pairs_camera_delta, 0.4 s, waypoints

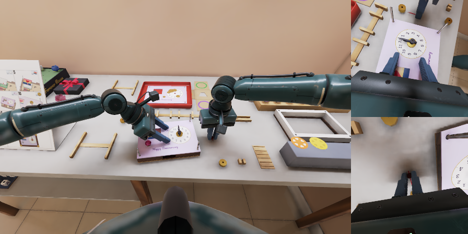R 139 72 568, 1 72 70, -100 7 -6, 11. L -35 58 537, 65 49 58, 12 69 -71, 50. Base. Head 0 44. Camera 458, 0 -72 -69

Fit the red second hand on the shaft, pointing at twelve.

R: position x=-2 y=-29 z=-26 rotation rx=+0.1 ry=-0.7 rz=-0.3 grip=-11 | L: position x=-1 y=+10 z=+9 rotation rx=+0.1 ry=-0.7 rz=+0.8 grip=-1 | base forward=+0 left=+0 turn_left=+0.0
